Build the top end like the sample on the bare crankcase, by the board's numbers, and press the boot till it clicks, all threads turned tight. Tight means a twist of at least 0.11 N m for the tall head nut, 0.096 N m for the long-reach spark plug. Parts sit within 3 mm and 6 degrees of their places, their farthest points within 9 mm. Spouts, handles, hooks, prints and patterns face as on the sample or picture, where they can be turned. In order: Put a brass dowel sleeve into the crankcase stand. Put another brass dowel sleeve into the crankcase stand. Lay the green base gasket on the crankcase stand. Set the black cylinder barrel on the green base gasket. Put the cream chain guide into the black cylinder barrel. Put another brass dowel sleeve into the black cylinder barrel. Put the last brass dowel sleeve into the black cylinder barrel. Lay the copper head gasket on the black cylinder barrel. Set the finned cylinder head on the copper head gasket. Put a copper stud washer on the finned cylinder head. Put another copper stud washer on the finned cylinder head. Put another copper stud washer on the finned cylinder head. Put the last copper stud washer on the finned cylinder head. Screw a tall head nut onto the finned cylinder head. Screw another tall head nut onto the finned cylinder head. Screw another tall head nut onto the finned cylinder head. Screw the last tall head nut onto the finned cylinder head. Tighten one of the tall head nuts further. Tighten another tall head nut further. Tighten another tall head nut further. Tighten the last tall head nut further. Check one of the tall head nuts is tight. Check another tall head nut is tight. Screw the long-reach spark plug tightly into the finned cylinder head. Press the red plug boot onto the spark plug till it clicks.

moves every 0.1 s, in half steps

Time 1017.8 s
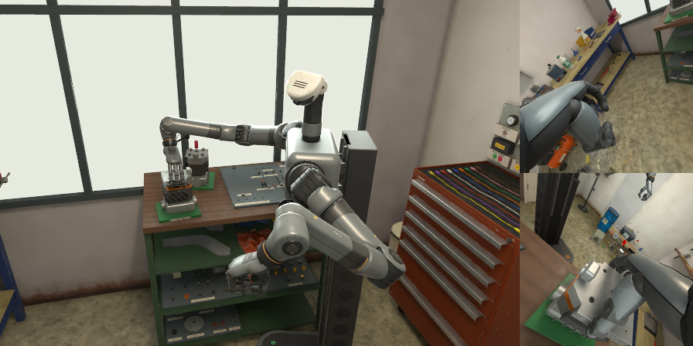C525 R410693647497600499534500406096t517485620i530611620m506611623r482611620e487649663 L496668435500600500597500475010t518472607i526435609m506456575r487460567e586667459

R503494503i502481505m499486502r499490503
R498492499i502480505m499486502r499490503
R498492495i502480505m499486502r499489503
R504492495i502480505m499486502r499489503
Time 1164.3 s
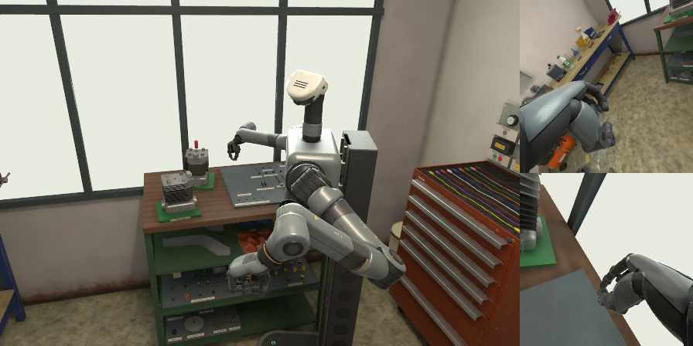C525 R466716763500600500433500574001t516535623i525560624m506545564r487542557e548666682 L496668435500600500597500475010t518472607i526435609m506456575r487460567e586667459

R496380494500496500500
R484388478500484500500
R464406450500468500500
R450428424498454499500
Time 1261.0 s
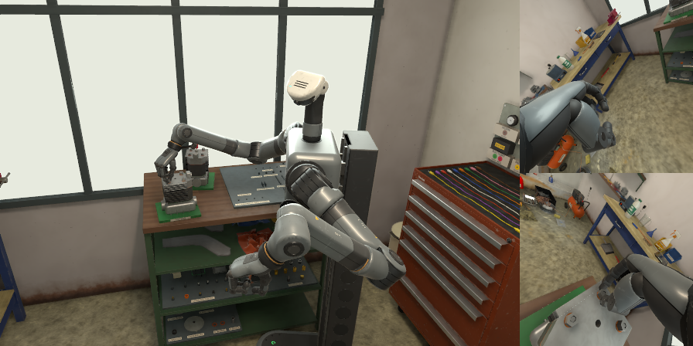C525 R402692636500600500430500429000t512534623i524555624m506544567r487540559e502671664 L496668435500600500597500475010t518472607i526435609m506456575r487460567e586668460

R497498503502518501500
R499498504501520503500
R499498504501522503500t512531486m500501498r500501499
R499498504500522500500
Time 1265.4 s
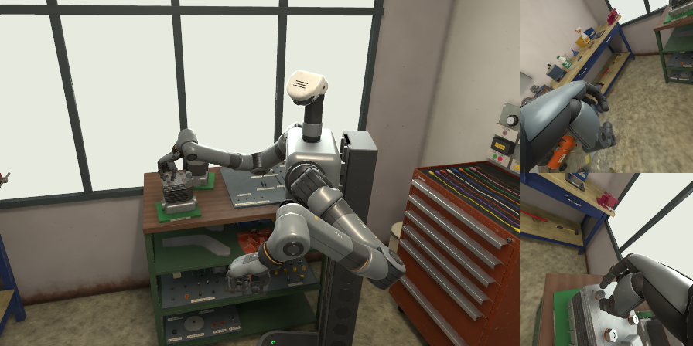C525 R403691637500600501408500539010t513527623i525563625m506544566r487542558e503681656 L496668435500600500597500475010t518472607i526435609m506456575r487460567e586668460

R500484500500498500500i500504500m500500506r500499505
R499476502500486500500t502500500m500500505r500499505
R498472506500472500500m500500504r500499505
R492472516500454500500m500500503
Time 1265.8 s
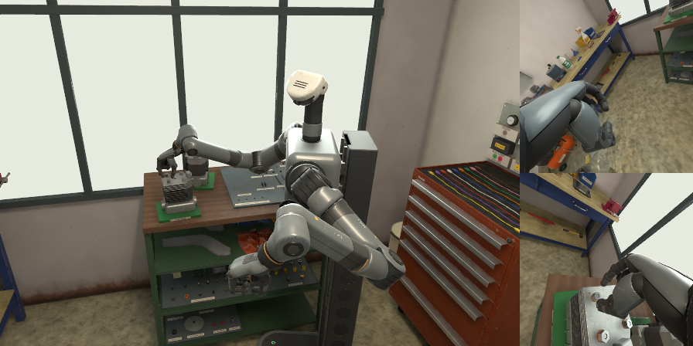C525 R402686637500600501404499529013t516526623i525567625m506544573r487541565e503679658 L496668435500600500597500475010t518472607i526435609m506456575r487460567e586668460

R489476526501440498500t501500500
R486486535498434499500
R483498538498434499500
R483508538498434499500
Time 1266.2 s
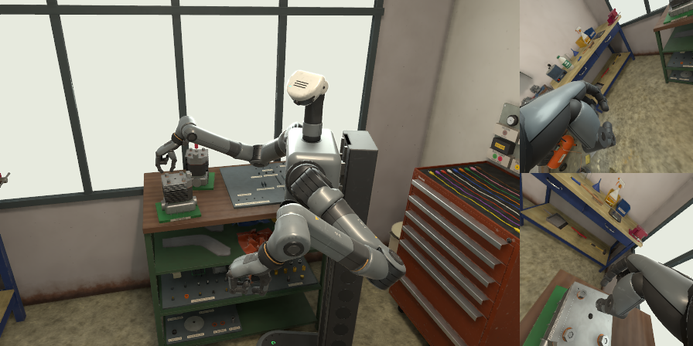C525 R400683644500600500402500483013t517526623i525567625m506544575r487541566e503673664 L496668435500600500597500475010t518472607i526435609m506456575r487460567e586668460

R485514537500434500500
R487522532500434500500
R492526525500436500500
R495526515500450500500
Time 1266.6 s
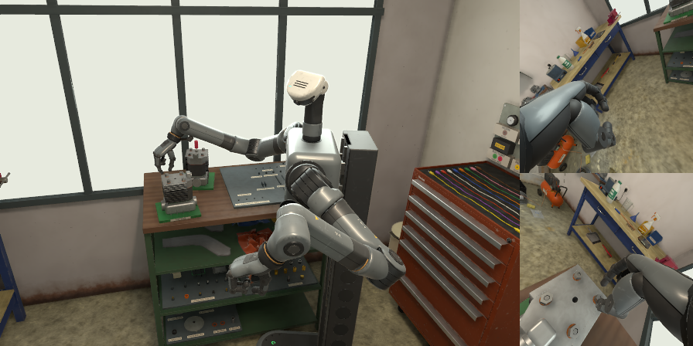C525 R397687651500600500421500438013t517526623i525567625m506544575r487541566e499667665 L496668435500600500597500475010t518472607i526435609m506456575r487460567e586668460

R496524507500470500500
R499516502500484500500
R502508501500492500500
hold
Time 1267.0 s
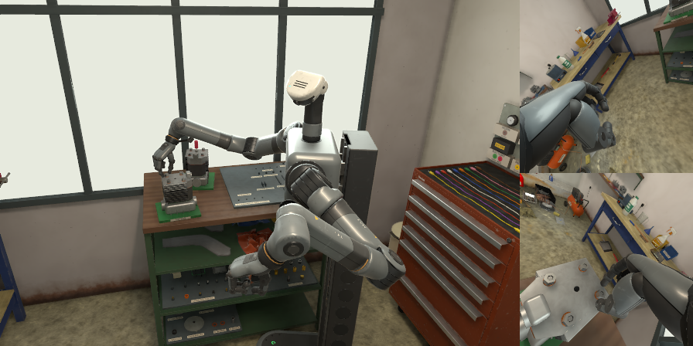C525 R396691652500600500432499427013t517526623i525567625m506544575r487541566e496665664 L496668435500600500597500475010t518472607i526435609m506456575r487460567e586668460

hold
hold
R500502500500494500500t500504500i500496500
R500504500500488500500
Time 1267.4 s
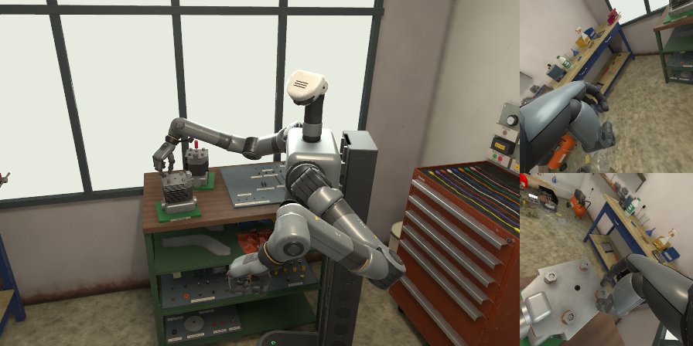C525 R396691652499600500434499424010t517527623i525565625m506544575r487541566e496665664 L496668435500600500597500475010t518472607i526435609m506456575r487460567e586668460

Rt500504500i500496500
R500502500t500504500i500496500
Ri500496500
R500500500500502500500t500499500i500495500
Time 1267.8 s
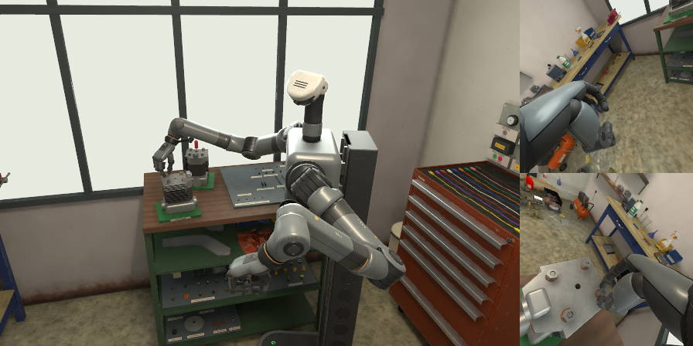C525 R396692652499600500436499423005t517531624i525560625m506544575r487541566e495665663 L496668435500600500597500475010t518472607i526435609m506456575r487460567e586668460

R501500498500504500500i500495500
R500500500500506500500i500497500
R500500500500506500500t501512497i499490496m500500499r500500499
R501500503500506500500t502524492i498480490m500500497r500500497
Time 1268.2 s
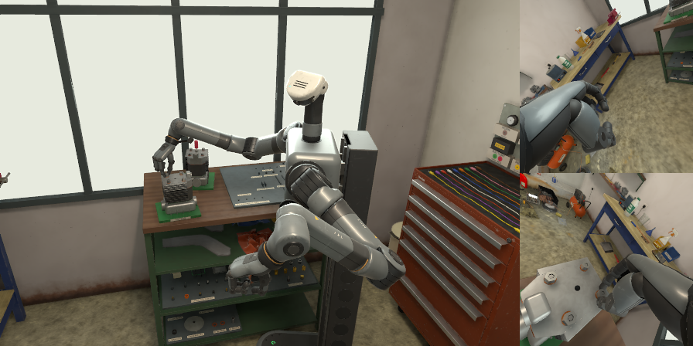C525 R396692651500600500433500426003t516531623i524556624m506544574r487541566e496665663 L496668435500600500597500475010t518472607i526435609m506456575r487460567e586668460

R501500503500506500500t504532487i498472484
R499500502500508500500m500500497r500500497
R499498502502512501500i498472484m500500497r500500497
R499498502502514501500m500500497
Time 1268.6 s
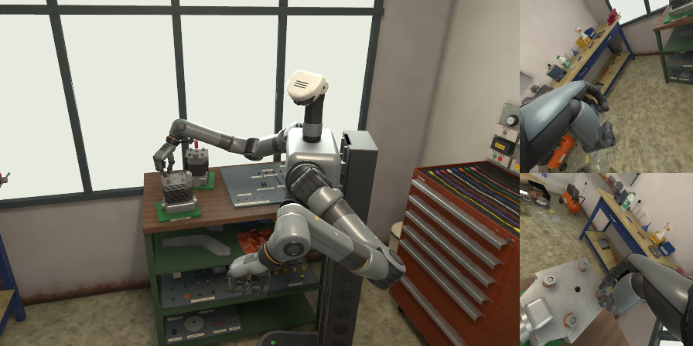C525 R396692652500600500427500431001t515533623i524556624m506544570r487541562e497666664 L496668435500600500597500475010t518472607i526435609m506456575r487460567e586668460

R499498502500514500500m500500497r500500497
R499498502500516500500
R499498502500518500500m500500497r500501497
R499498502500520500500
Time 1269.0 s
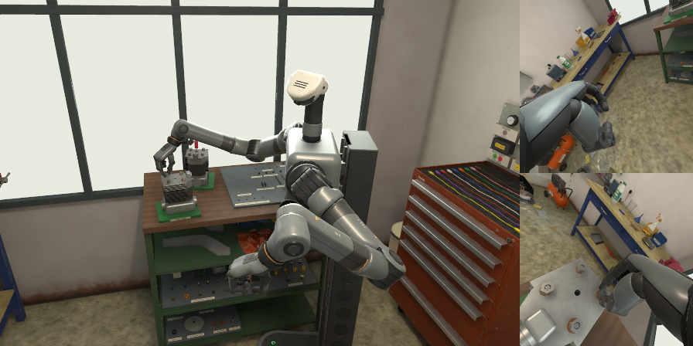C525 R397692652500600500419500441000t513533622i524556624m506544567r487541559e500668665 L496668435500600500597500475010t518472607i526435609m506456575r487460567e586668460

R499498502500520500500t509529488m500500497r500501498
R499498504502520501500
R499498504502520501500
R499498504499522502500m500501498r500501499
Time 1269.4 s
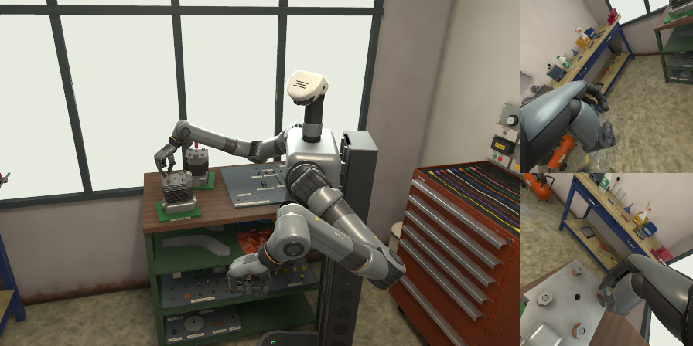C525 R397692652500600500411500454000t512534622i524555624m506544564r487542557e502670665 L496668435500600500597500475010t518472607i526435609m506456575r487460567e586668460

R499498504499522502500
R499498504500522500500t512529488
R499498504500522500500
R499498504502520501500
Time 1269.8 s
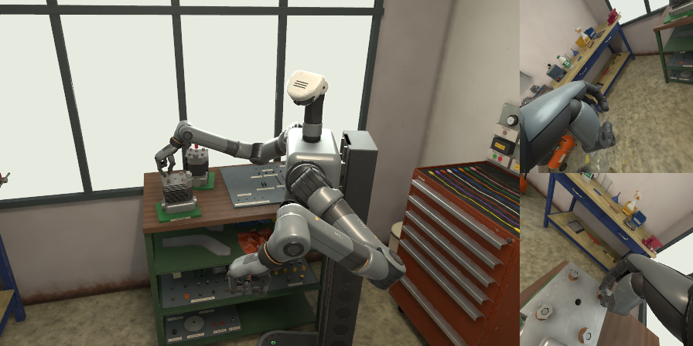C525 R397692652500600500405500468000t511534622i524555624m506545563r486543556e504672665 L496668435500600500597500475010t518472607i526435609m506456575r487460567e586668460

R499498504502520501500
R499498504500522500500t514529487i498474485
R501496504500524500500
R501496504502522501500
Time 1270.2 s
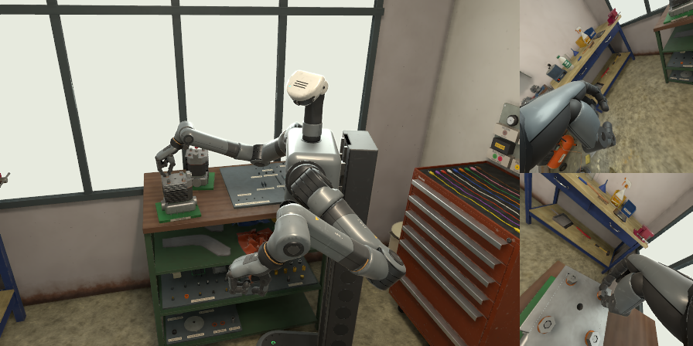C525 R397692652500600500401500483000t509535622i524554624m506545563r486543556e505674664 L496668435500600500597500475010t518472607i526435609m506456575r487460567e586668460

R500496506502522501500t517529487
R500496506500524500500
R500496506500524500500
R501496504502522501500
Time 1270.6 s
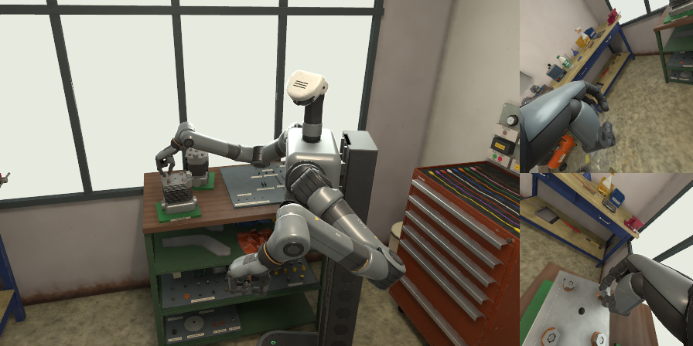C525 R397692652500600500400500498000t509534622i524554624m506545563r486543556e505675663 L496668435500600500597500475010t518472607i526435609m506456575r487460567e586668460

R501496504502522501500t518530487i498474485
R501496504500524500500
R502496505500524500500t519530487
R502496505502524501500
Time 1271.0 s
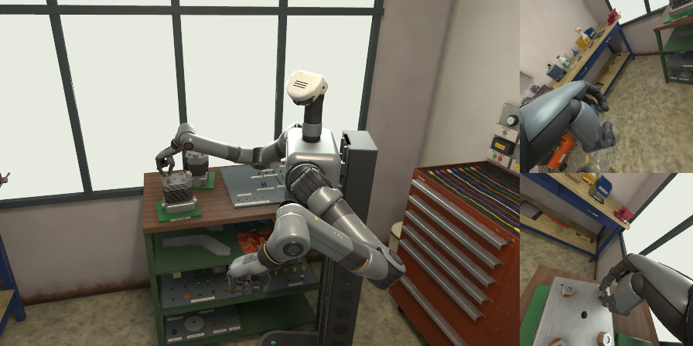C525 R397692652500600500401500512000t509535622i524554624m506545563r486543556e505677662 L496668435500600500597500475010t518472607i526435609m506456575r487460567e586668460

R501496504502524501500t520530486
R502496505500524500500
R502496505500524500500
R503496503500522500500t521530486
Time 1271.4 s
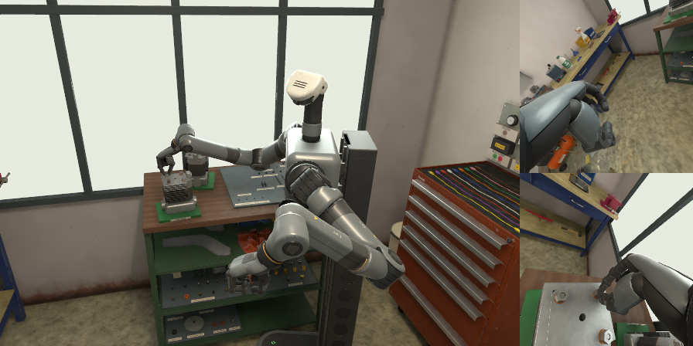C525 R397692654500600500404500529000t515536622i524554624m506545563r486543556e504677661 L496668435500600500597500475010t518472607i526435609m506456575r487460567e586668460

R502496488500520500500t515527487i498473484
R498496476500520500500t502524489i498476486 L503504492
R495496473500520500500t500521490 L502506488
R493498472500518500500 L502504488500498500500
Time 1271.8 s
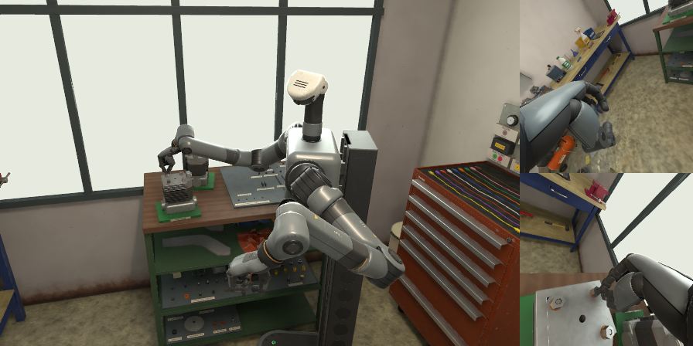C525 R398692656500600501411500546000t516547619i524550622m506545563r486543556e503678659 L496668436500600499597500474010t518472607i526435609m506456575r487460567e586668460

R494498475498518499500i498477486
R498498476498518499500t505517492
R500498475500518500500t505517492i498476486 L500504494
R498498476500510500500 L498504493
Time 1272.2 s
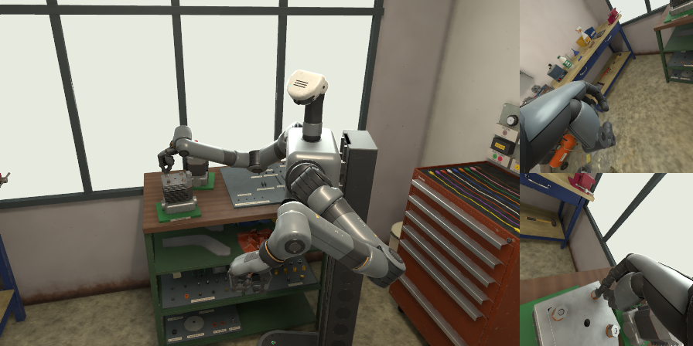C525 R398692655500600501419500558000t514548618i524551623m506545563r486543556e500678656 L497668436500600499597500475010t518472607i526435609m506456575r487460567e586668460

R497500478
Rt506517492i498474485 L498504495
R499500478498498499500t506516492
Rt505509496i499482491m500501498r500501498 L498504493
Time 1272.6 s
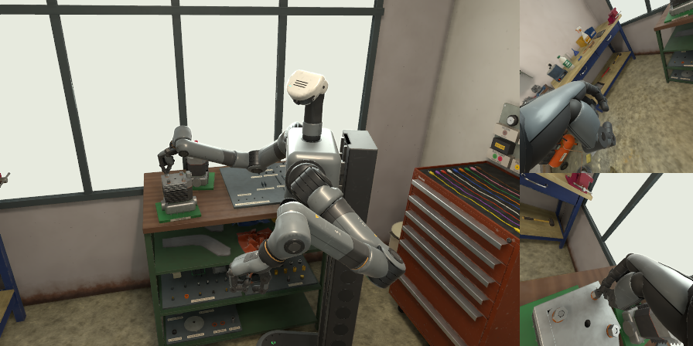C525 R398692655500600501419500559000t513549618i524550623m506545563r486543556e500678656 L497668436500600499597500476010t518472607i526435609m506456575r487460567e586668460

Rt504501499i499489495
R500498494500500500500t503493502i500497499m500501497r500501498 B500500500
Rt502490503i500501501m500499500r500500499
Rt502492502m500499503r500499502
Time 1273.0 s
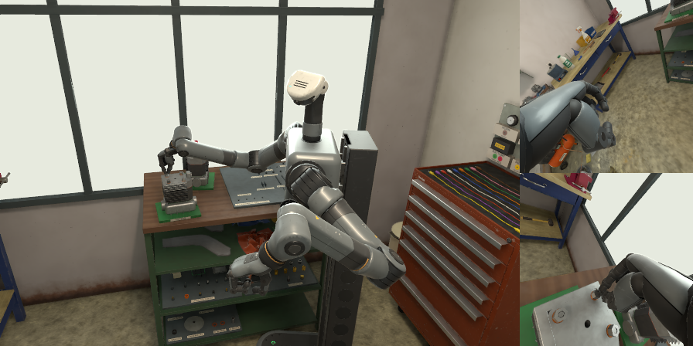C525 R398691655500600501420499560000t514543620i524552624m506546560r486543555e500678656 L497668435500600499597500476010t518472607i526435609m506456575r487460567e587668460

Rm500498506r500498504
R499502496m500499506r500498505 L499500502
Rt502498501
R501502492t502495502i500503500m500500504r500499504
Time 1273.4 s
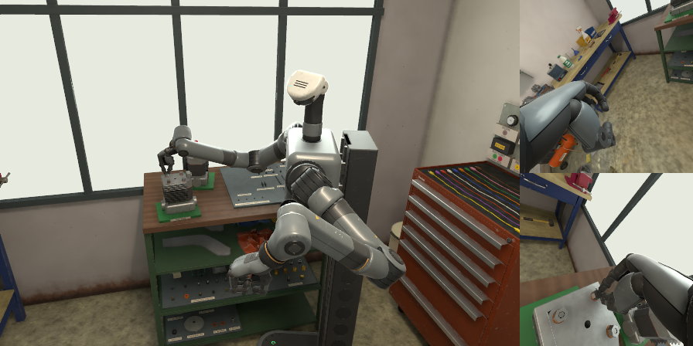C525 R397691655500600501420499559000t514539621i524553625m506544567r487541560e500678656 L497668435500600499597500476010t518472607i526435609m506456575r487460567e587668460

R501502490t502489502i501510500m500500506r500499506
R499504489t502487502i501513500m500500506r500500506
R499504489t503488502m500500505r500500505
R499504489t503492501
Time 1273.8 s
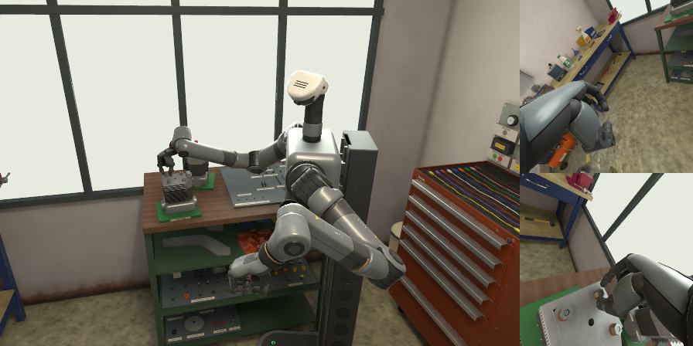C525 R398692653500600501419500559012t517526623i525566625m506544574r487541566e500679656 L497668435500600499597500476010t518472607i526435609m506456575r487460567e587668460

R499502491t501498501
R500500494498500499500t500501500
R499500496498490499500
R497500497498458499500 L503500499
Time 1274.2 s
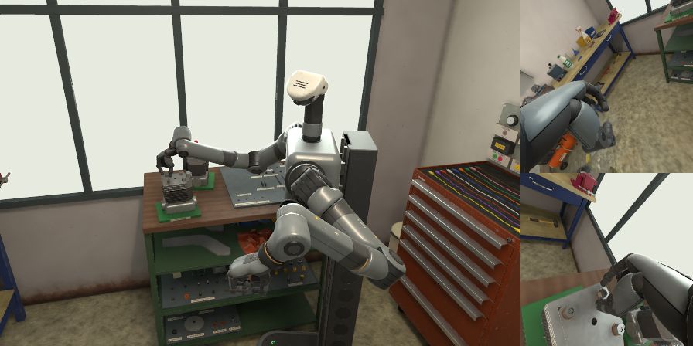C525 R397692652500600500418500557014t517525624i525567625m506544575r487540567e500679656 L496668435500600499597500476010t518472607i526435609m506456575r487460567e586668460

R498500499500428500500
R499500502500416500500
R499500502500414500500
R497502501498414499500
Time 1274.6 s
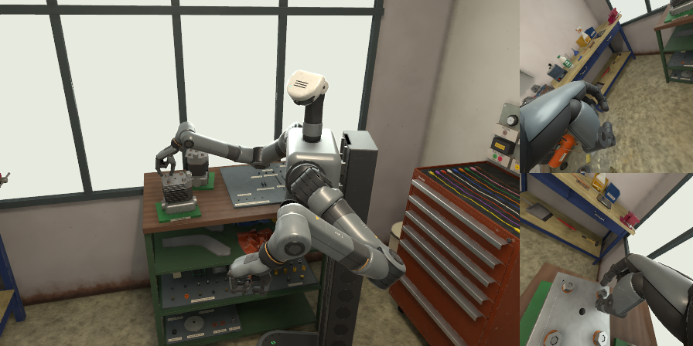C525 R397692652500600501400500495013t517526624i525567625m506544575r487540567e505676662 L497668435500600499597500475010t518472607i526435609m506456575r487460567e586668460

R496502499498416499500 L498500499
R496498499498422499500
R498498499498434499500
R498500499500456500500
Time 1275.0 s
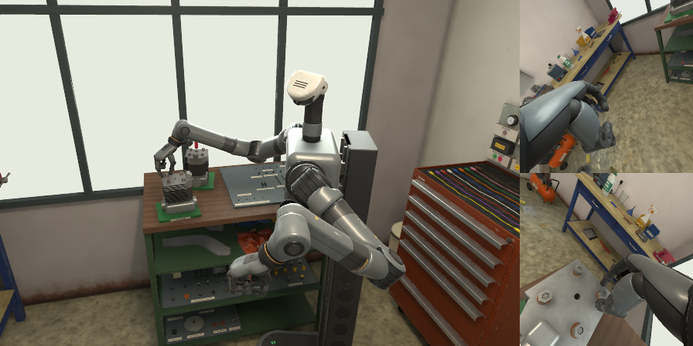C525 R396692652500600500416500445013t517526624i525567625m506544575r487540567e501670665 L496668435500600499597500476010t518472607i526435609m506456575r487460567e586668460

R500500500500478500500
hold
R500498500
R500498500500500500500
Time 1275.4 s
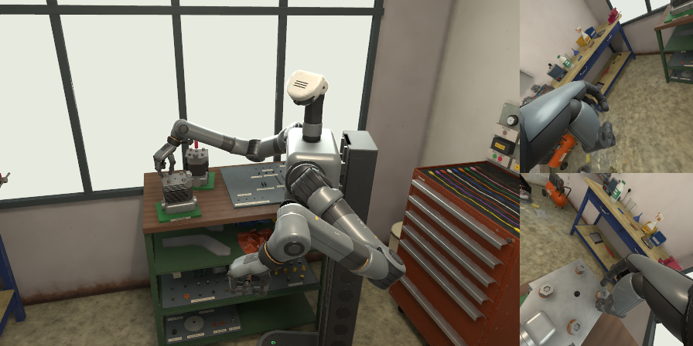C525 R396692651500600500420500440013t517526624i525567625m506544575r487540567e500668665 L497668435500600499597500476010t518472607i526435609m506456575r487460567e586668460

R500500500
hold
R499500502500504500500t500504500i500495500
R501502504499512502500t500505500i500494500
R501502504499518502500i500494500
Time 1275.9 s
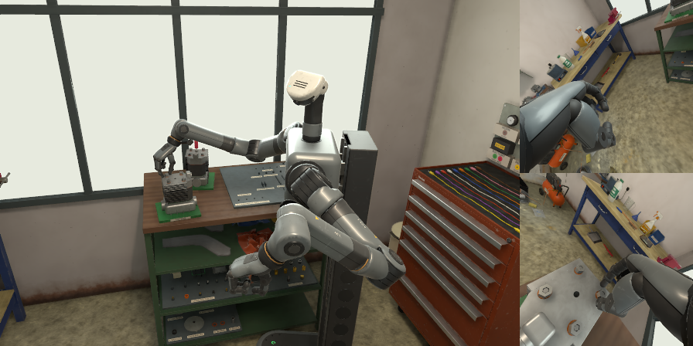C525 R396692652500600500419500442010t517528624i525565625m506544575r487540567e500669665 L496668435500600499597500476010t518472607i526435609m506456575r487460567e586668460

Rt500504500i500494500
R500502500500504500500t500505500i500494500
R500500500500502500500t499502500i499494500
R500500500500502500500t500503499i500496498
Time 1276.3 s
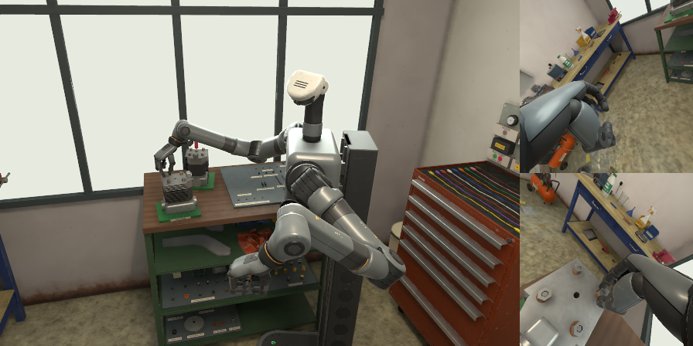C525 R396692652499600500414499448004t517531624i524558626m506544575r487540567e501670665 L497668435500600499597500476010t518472607i526435609m506456575r487460567e586668460

R500502500500504500500t502515495i499485493m500500498r500500498
R500502500500506500500t503527489i498475486m500500497r500500497
R500500500500506500500t504532486i497470483
R500500500500506500500m500500497r500500497
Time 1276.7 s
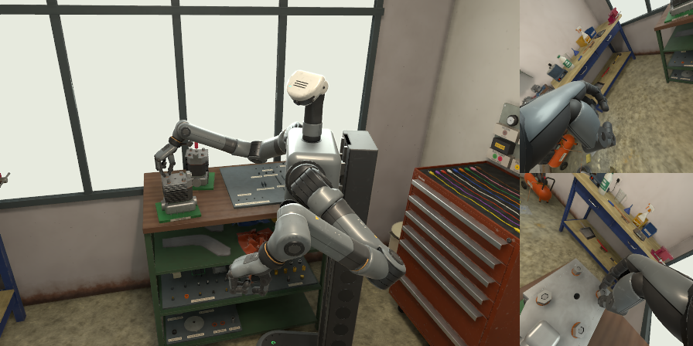C525 R396692652500600500412500452001t515533623i524556624m506544572r487541565e502670665 L497668435500600499597500476010t518472607i526435609m506456575r487460567e586668460

R500500500500506500500m500500497r500500497
R499500502500508500500t507530487m500500497r500500497
R499498502500512500500m500500497r500500497
R499498502500514500500
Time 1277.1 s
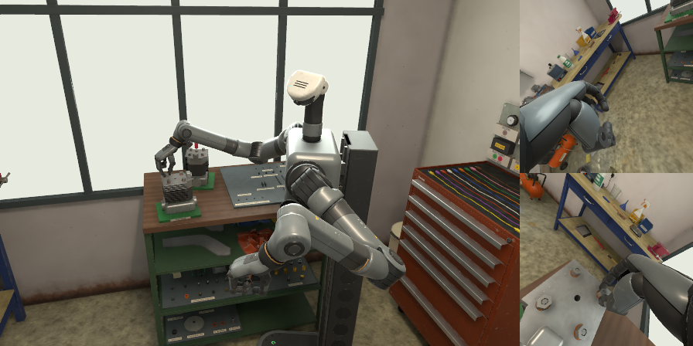C525 R397692652500600500409500458000t514533623i524556624m506544569r487541561e503671665 L497668435500600499597500476010t518472607i526435609m506456575r487460567e586668460

R499498502500514500500m500500497r500500497
R499498502500516500500
R499498502502518501500t509530487m500500497r500501498
R499498502502520501500
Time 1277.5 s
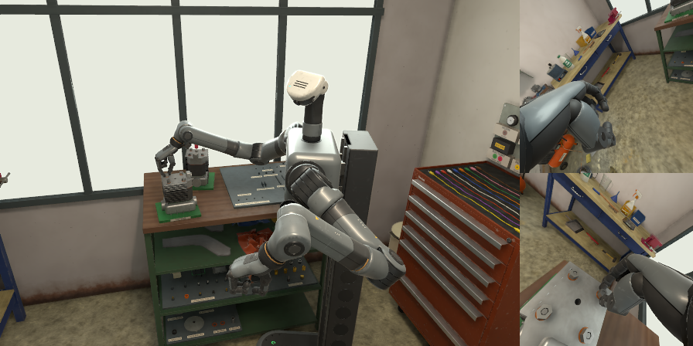C525 R397692652500600500405500469000t513534623i524556624m506544565r487541558e504673665 L497668435500600499597500476010t518472607i526435609m506456575r487460567e586668460

R499498502500520500500
R501498503500522500500m500501499r500501499
R501498503500522500500
R501498503502522501500t512530486r500501499
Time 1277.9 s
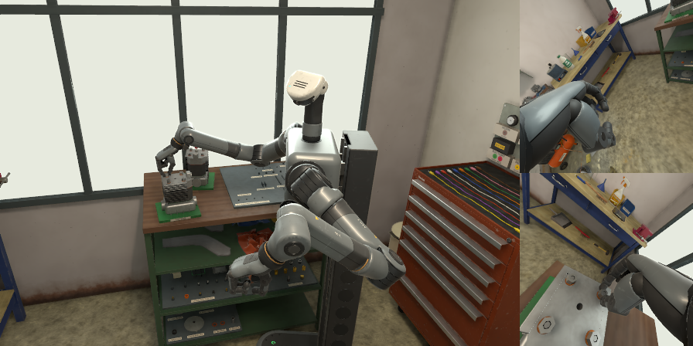C525 R397692652500600500401500484000t511534622i524555624m506545564r487542557e505674664 L496668435500600499597500476010t518472607i526435609m506456575r487460567e586668460

R501498504502520501500
R501498504500520500500
R501498503500522500500
R501498503500522500500t514530487
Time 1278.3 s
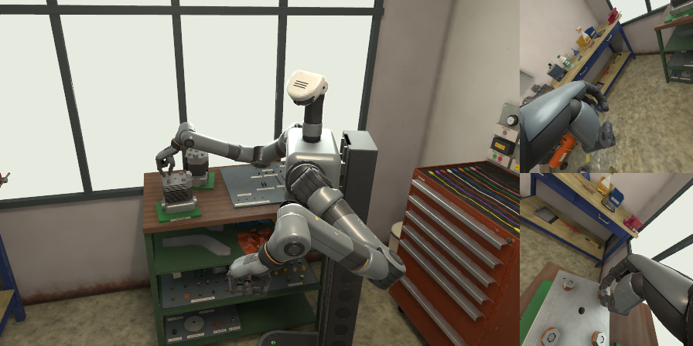C525 R397692652500600500400500500000t511535622i524555624m506545564r486543556e505676663 L497668435500600499597500476010t518472607i526435609m506456575r487460567e586668460

R501498503500522500500
R501496503502520501500
R501498503502514501500
R501498503500510500500t516530487
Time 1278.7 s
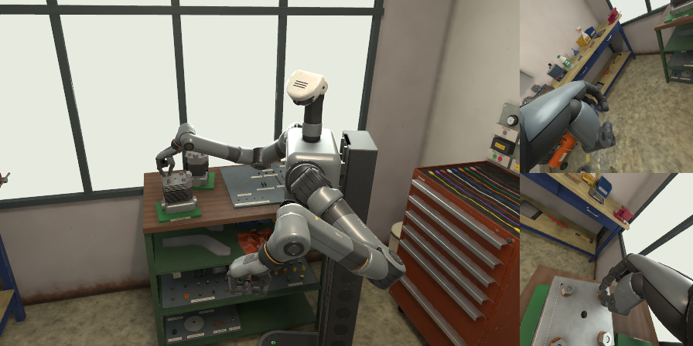C525 R397692652499600500401499513000t511535622i524555624m506545564r486543556e505677662 L496668435500600499597500476010t518472607i526435609m506456575r487460567e586668460

R501496503500508500500
R501498503500508500500
R501498503500508500500
R501496503500508500500t517530486i498472484
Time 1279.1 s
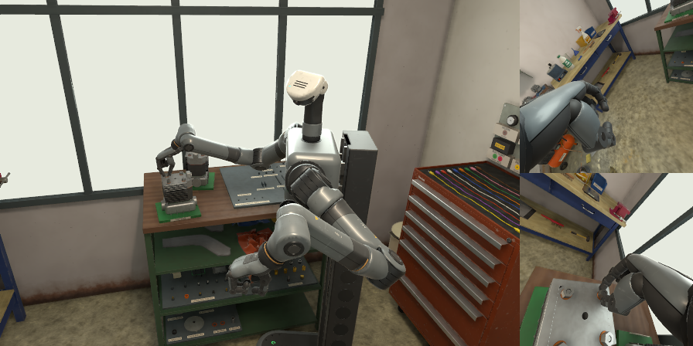C525 R397692652499600500402499518000t511535622i524555624m506545564r486543556e505677661 L496668435500600499597500476010t518472607i526435609m506456575r487460567e586668460

R501496503500508500500
R502500501500498500500
R502500501500496500500t518531486
hold
